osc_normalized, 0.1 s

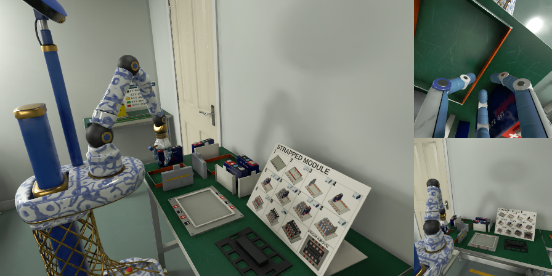R 368 164 52, 0 -1 -100, -3 100 -1, 32, tips 0 -24 147, 21 12 147, -21 12 147. Base. Camera 33 -1170 665, 39 86 -34, 90 -43 -6

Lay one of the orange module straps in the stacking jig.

[0.001, -0.003, -0.055, 0.005, -0.003, 0.000, 0.54, 0.000, 0.000, 0.000, 0.000, 0.000, 0.000, 0.000, 0.000, 0.000, 0.000, 0.000, 0.000]
